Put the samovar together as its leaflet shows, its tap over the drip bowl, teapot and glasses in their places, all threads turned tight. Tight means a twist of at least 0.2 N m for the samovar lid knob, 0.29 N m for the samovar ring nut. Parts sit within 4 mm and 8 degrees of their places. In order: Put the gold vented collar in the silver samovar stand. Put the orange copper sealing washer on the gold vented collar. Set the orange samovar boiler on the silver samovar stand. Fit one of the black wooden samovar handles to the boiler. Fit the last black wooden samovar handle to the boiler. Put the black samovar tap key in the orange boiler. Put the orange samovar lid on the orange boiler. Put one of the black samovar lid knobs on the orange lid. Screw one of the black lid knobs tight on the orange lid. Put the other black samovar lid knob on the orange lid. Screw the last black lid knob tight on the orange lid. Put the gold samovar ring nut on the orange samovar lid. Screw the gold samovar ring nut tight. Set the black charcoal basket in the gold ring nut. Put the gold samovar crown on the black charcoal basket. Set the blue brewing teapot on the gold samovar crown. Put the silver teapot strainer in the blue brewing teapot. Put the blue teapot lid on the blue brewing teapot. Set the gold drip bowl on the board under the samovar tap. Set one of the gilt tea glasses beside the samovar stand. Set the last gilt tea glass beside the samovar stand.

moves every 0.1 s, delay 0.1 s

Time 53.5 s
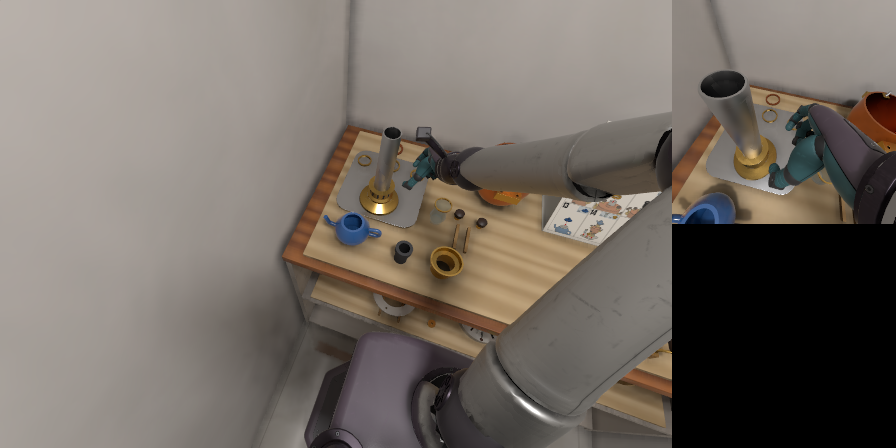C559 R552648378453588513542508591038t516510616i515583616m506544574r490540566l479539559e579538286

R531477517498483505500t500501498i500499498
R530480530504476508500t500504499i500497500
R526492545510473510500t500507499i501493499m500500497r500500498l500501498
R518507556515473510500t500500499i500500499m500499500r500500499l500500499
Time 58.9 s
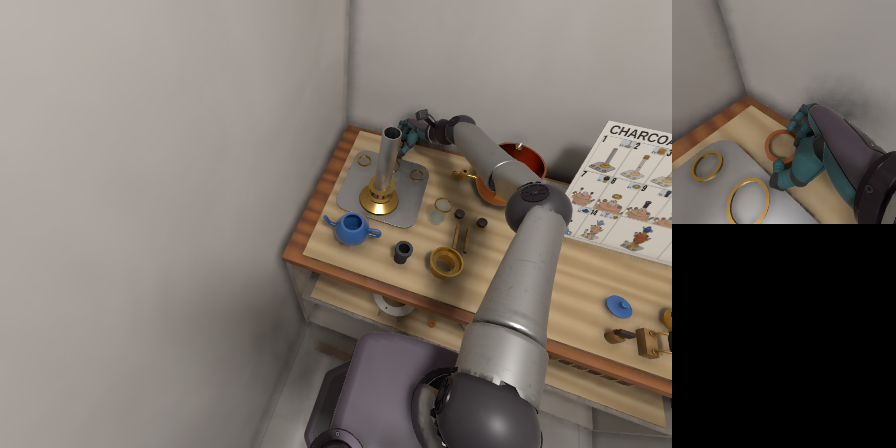C559 R552682437442581498498500600032t516514609i516578608m506544566r490541559l479540553e594613326

R501497499
hold
hold
hold
hold
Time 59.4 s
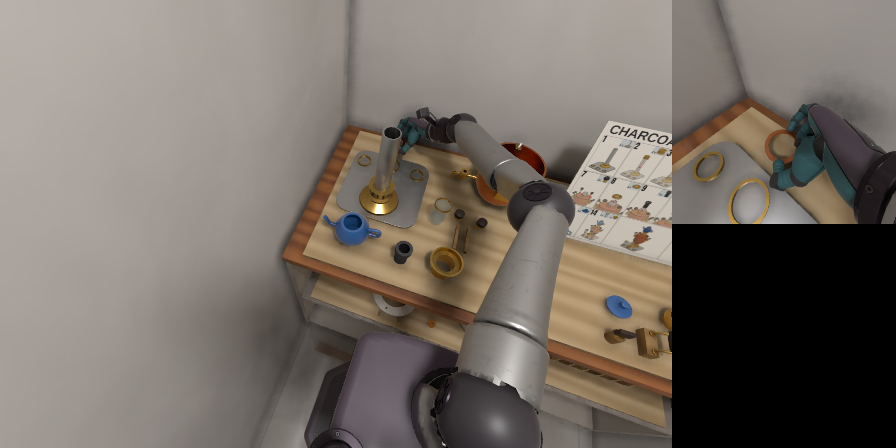C559 R552681437442581498498500600032t516514609i516578608m506545564r490542558l479541552e594613326

hold
R497490495
R494480491
R491465485e514469489
R489453481500501500500
R487443479500503501500
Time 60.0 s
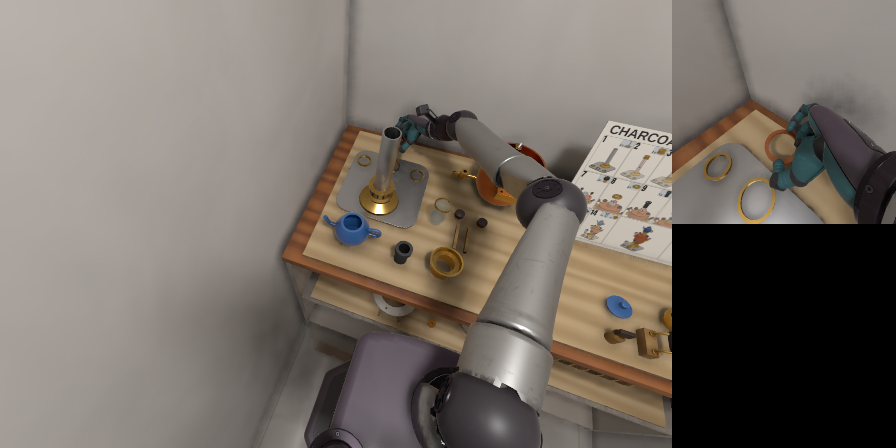C559 R550676435442581499498500600032t516514609i516578608m506545564r490542558l479541552e596607324

R487437478500504501500
R489434477500504501500
R492433476499504501500
R494433475499504501500
